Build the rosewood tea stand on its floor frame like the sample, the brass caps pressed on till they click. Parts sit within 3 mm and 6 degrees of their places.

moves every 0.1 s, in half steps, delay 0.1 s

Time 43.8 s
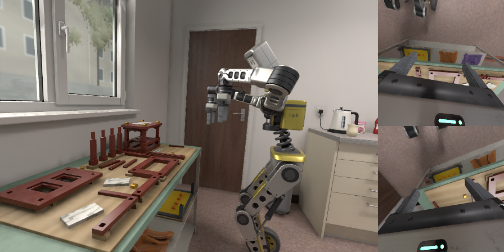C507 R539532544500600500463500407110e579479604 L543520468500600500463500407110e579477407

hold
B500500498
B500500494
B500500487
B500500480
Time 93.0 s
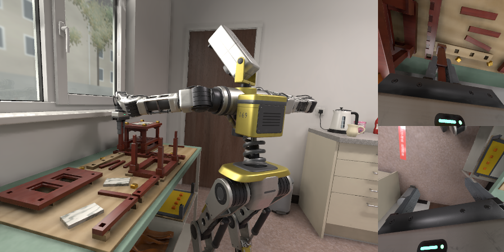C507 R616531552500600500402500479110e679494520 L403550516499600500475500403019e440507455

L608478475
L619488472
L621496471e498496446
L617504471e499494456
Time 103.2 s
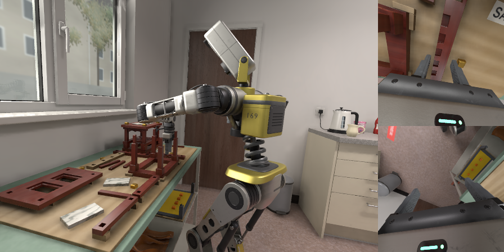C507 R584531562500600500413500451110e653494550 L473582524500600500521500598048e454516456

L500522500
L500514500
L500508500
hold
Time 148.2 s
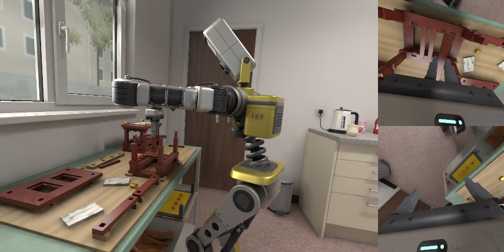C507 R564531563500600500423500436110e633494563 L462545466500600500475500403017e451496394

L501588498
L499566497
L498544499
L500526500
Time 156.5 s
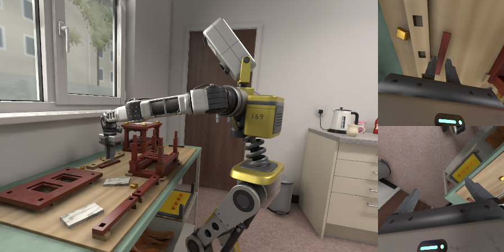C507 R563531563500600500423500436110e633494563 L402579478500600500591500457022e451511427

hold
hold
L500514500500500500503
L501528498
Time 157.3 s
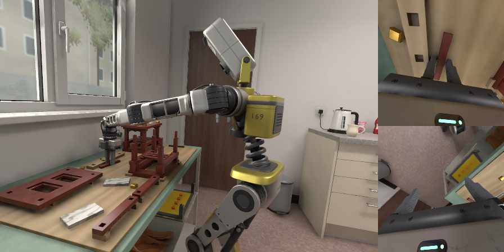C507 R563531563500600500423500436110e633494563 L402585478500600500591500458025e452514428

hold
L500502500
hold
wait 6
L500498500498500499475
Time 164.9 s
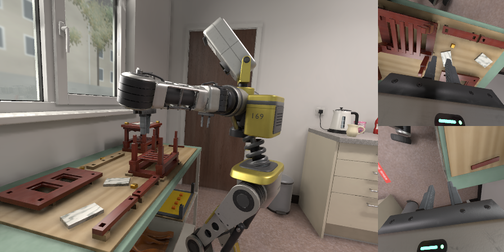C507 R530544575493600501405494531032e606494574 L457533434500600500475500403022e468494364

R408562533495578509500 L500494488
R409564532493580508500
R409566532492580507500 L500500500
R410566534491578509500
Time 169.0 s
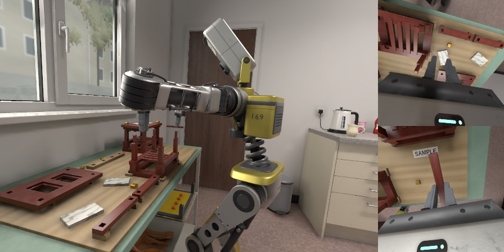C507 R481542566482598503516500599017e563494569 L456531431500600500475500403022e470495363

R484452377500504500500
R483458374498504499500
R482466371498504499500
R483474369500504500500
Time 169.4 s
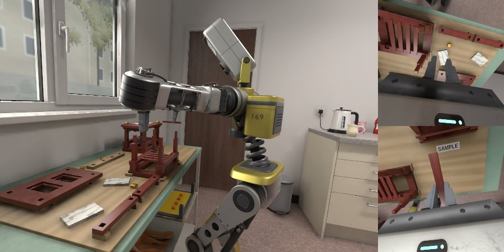C507 R477532540483598503519500598017e555488564 L456531431500600500475500403022e470495363

R482484368500504500500
R482492368500504500500
R483508369498504499500
R484526372497504501500
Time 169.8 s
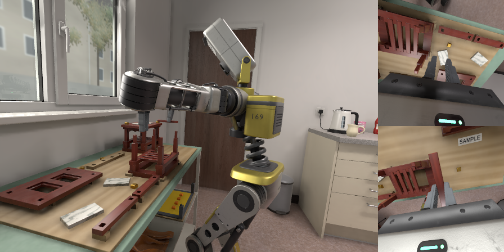C507 R473529512483598505522499598017e542484553 L456531431500600500475500403022e470495363

R486546389499504502500
R489566414
R492588445500502500500
R496604475
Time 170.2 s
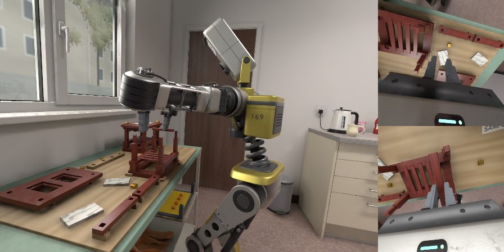C507 R470541490483598505524500597017e531487540 L456531431500600500475500403022e470495363

R499604493
R501592498
R502572501
R502550501
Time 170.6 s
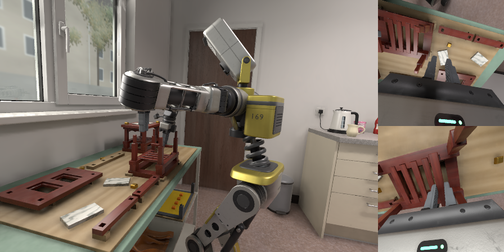C507 R470562488483599505524500597017e529498538 L456531431500600500475500403022e470495363

R499528502
hold
R500502500
hold
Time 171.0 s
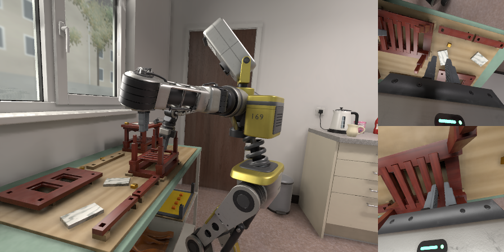C507 R470567488483598505524500597017e529502537 L456531431500600500475500403022e470495363

hold
R499504502
R499508502497500501500
R499512502
R500512500500500500500
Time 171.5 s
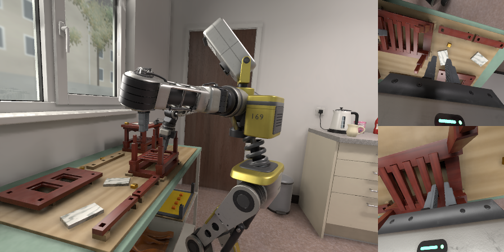C507 R470568489483598504525501597017e529502537 L456531431500600500475500403022e470495363

R500512500
R500512500
R500508500
hold
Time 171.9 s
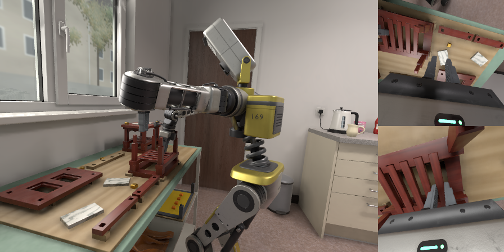C507 R470571489483598504524500597017e529504537 L456531431500600500475500403022e470495363

hold
R500502500500500500510 L500500500500500500522
R500502500500500500505
hold
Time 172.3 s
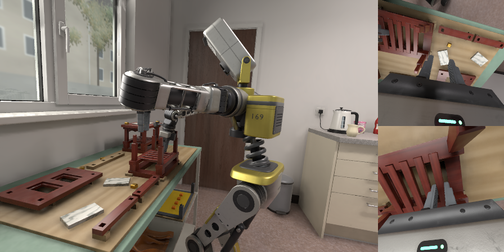C507 R470571489483598504524500597026e529504537 L456531431500600500475500403044e470495363

hold
R500490500 L500494500500502500500
R500476500 L501484498500504500500
R500458504 L504486493500516500500
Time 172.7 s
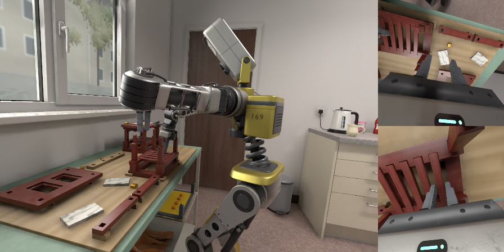C507 R470570489483598504524500597022e529504537 L456530431500600500474500403044e470495363

R503444511 L508504486500534500500
R511436529 L510528478500552500500
R522436558499500497500 L513552473500566500500
R534442583 L516568472500574500500
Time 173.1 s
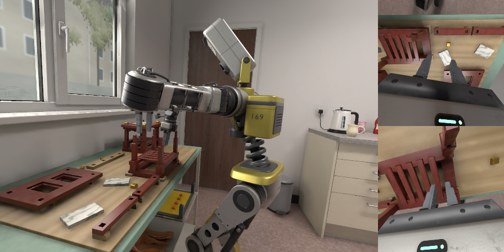C507 R472558493483598504524500597022e531498541 L458533427500600500448500415044e472495360

R543448600498500495500 L517576470500578500500
R552454604498500495500 L518582469500580500500
R561460605498500495500e542488544 L518588469500582500500e541504472
R567466601498500495500e586478564 L518588469500580500500e533502477
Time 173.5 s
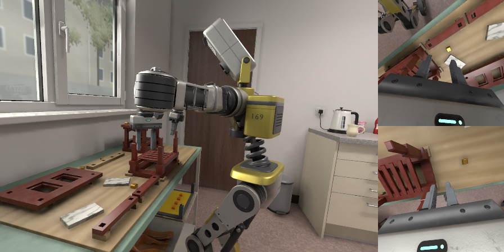C507 R482547514486599503524501597022e543492556 L461550421500600500410500457044e481495353

R575470599498500495500e595476560 L516588472500576500500e526498482
R582470596498500495500 L515582474500566500500e516496488
R586472589498500495500 L512568479500554500500
R591476583498500495500 L507552483501540503500
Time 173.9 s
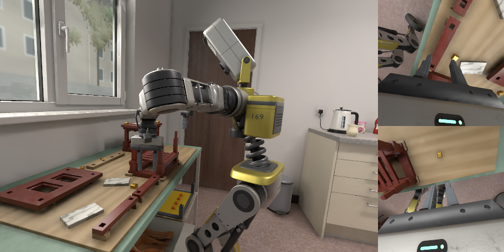C507 R498540534490599502524501597022e564488568 L465568415500600500400500508044e487495349

R600480576499500493500 L506538490499526502500
R605478570499500493500 L503522495500514500500
R609480563499500493500
R613484556499500493500
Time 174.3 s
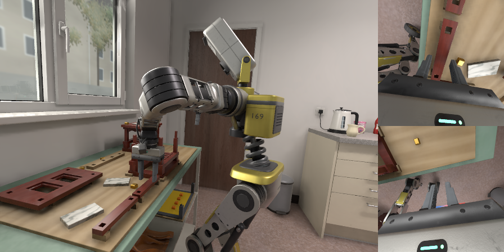C507 R520535550493600501524501597022e588488574 L466575413500600500403500525044e487494349

R617486549
R616486542498500495500
R614488534499500493500
R603492525
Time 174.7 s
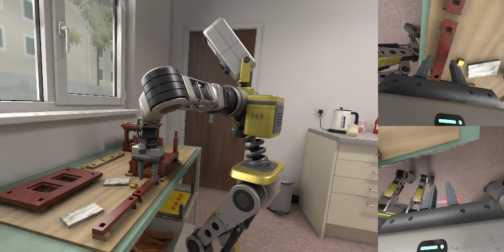C507 R545532559497600500524501597022e614490572 L466575413500600500403500525044e487494349

R586496518500500496500
R565500511
R542504507499500497500
R523504504
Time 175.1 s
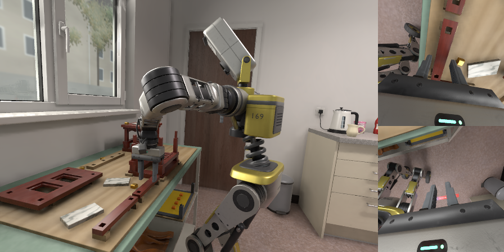C507 R561532562499600500524500597022e631493565 L466575413500600500403500525044e487494349

R511502501
hold
hold
hold
L498510499
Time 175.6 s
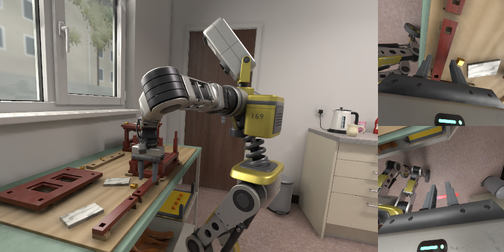C507 R564532563499600500524501597022e634494563 L466575413500600500403500524044e487494349

L498522499
L498532499
L500534500
L500526500
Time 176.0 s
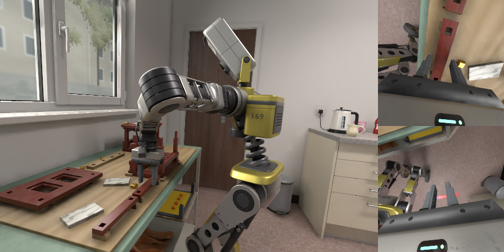C507 R564532563500600500524501597022e634494563 L465579413500600500403500525044e485495350

L500516500
hold
hold
hold
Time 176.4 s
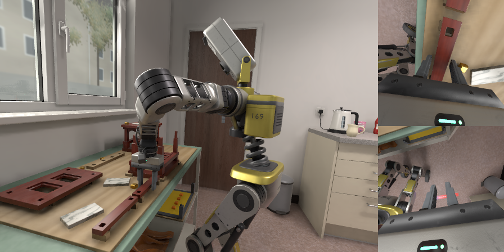C507 R564532563500600500524501597022e634494563 L465583413500600500403500525044e483495351

L501500498500500500460
L500500500500500500460
L500500500500500500460
L500500500500500500490
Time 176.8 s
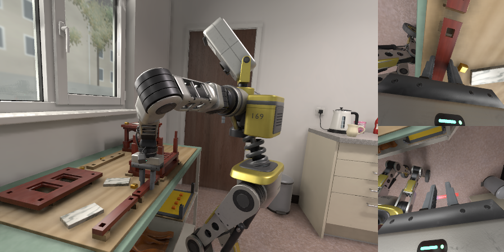C507 R564532563500600500524501597022e634494563 L465583413500600500403500525029e483495351

L500492500500500500490
L500476500500500500490
L494452503500496500500
L486428504500492500500
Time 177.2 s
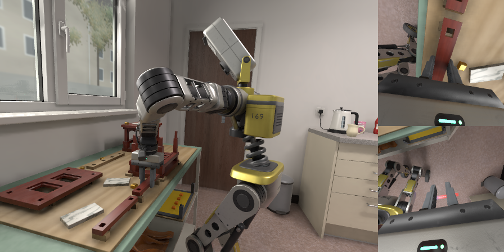C507 R564532563500600500524501597022e634494563 L465580413500600500403500524029e484495351

L466410508500478500500
L440402517500462500500
L424402529500444500500
L421404539500432500500
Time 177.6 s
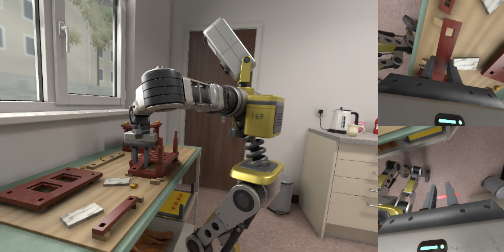C507 R564532563500600500524500597022e634494563 L456560416500600500400500504029e486494350

L433408547500424500500
L451418555500420500500
L475430562499418502500
L499440568499418502500
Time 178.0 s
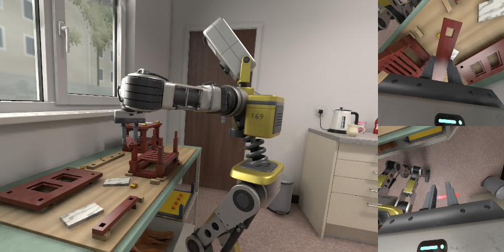C507 R564532563500600500524500597022e634494563 L444542426500600500414500449029e473495359

L524452573500420500500e454490554
L545468575500422500500e457486556
L556490568500432500500e465486551
L552512554500448500500e473496540
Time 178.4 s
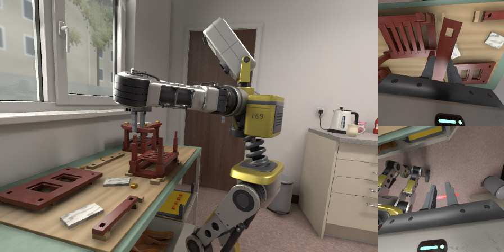C507 R564532563500600500524500597022e634494563 L450533442499600499455499411029e463494371

L538526535503466499500
L520532518503482499500
L508526507
L502512501
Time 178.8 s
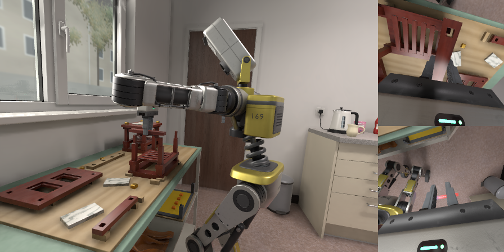C507 R564532563500600500524500597022e634494563 L457538448499600500475500403029e459494377

hold
hold
hold
L500504500
L501508498
